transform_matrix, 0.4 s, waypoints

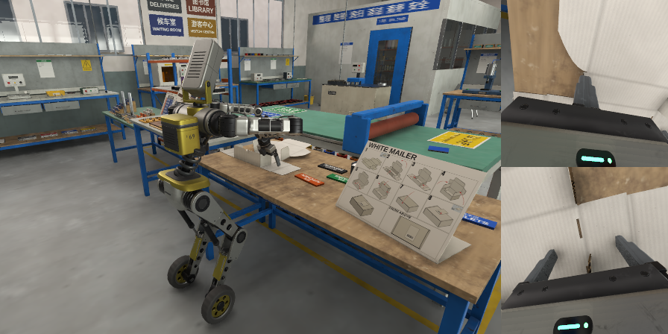R 447 -116 18, 40 -2 -92, -6 -100 0, 109. L 618 122 74, 19 -2 -98, -10 -100 0, 0. Base. Camera -740 -1174 576, 65 68 -35, 72 -70 -1
right matrix: 0.914 -0.059 0.401 0.447 -0.055 -0.998 -0.023 -0.116 0.402 -0.001 -0.916 0.018; gripper: 0.109
left matrix: 0.978 -0.098 0.186 0.618 -0.096 -0.995 -0.022 0.122 0.187 0.003 -0.982 0.074; gripper: 0.000
base: 0.000 0.000 0.000

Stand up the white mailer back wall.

right matrix: 0.911 -0.075 0.405 0.447 -0.063 -0.997 -0.044 -0.120 0.407 0.014 -0.913 0.001; gripper: 0.110
left matrix: 0.980 -0.099 0.172 0.566 -0.097 -0.995 -0.021 0.127 0.173 0.004 -0.985 0.098
